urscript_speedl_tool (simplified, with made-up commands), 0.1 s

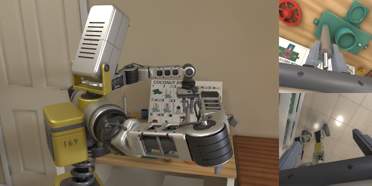R 205 505 837, 0 100 0, 37 0 -93, 110. L 230 535 1380, 0 100 0, -100 0 1, 24. Base. Camera 720, -1 30 95, 100 3 0

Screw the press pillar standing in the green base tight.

right: speedl(in_tool([0.000, 0.000, 0.000, 0.00, 0.00, 0.00]), a=5)
right: rq_move(0)
left: speedl(in_tool([0.000, 0.000, 0.000, -0.01, 0.00, 1.96]), a=5)
left: rq_move(224)
set_base([0.000, 0.000, 0.00])
